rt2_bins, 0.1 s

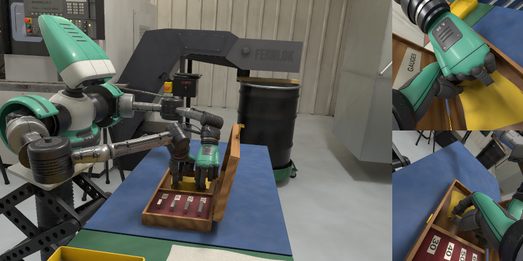R 521 -57 889, -1 0 -100, -17 98 0, 3, tips 14 36 124, 24 54 126, 6 55 126, -10 42 57, -22 42 51. L 602 -42 888, 1 0 -100, -17 99 0, 1, tips 15 -37 125, 25 -52 126, 7 -54 125, -10 -42 56, -22 -42 52. Base. Camera 851 -971 1344, -27 92 -27, 95 30 5

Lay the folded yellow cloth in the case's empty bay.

0 128 128 130 128 128 128 127 128 123 127 126 130 127 128 133 127 128 127 131 128 127 128 127 128 130 128 128 128 126 128 134 128 127 125 127 128 123 128 128 128 130 127 127 128 128 128 128
